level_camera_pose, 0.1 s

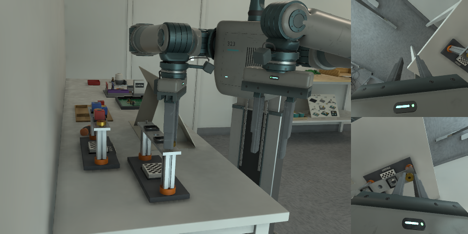R 1 272 844, 0 100 0, -20 0 -98, 27. L 206 226 687, 0 100 1, -87 0 50, 44. Base. Camera 427, 1 24 97, 100 -5 0
R500568461500600500480500402027 L552557422500600501413500550044 B500500500

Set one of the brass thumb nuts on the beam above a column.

R500568461500600500480500402044 L551556422
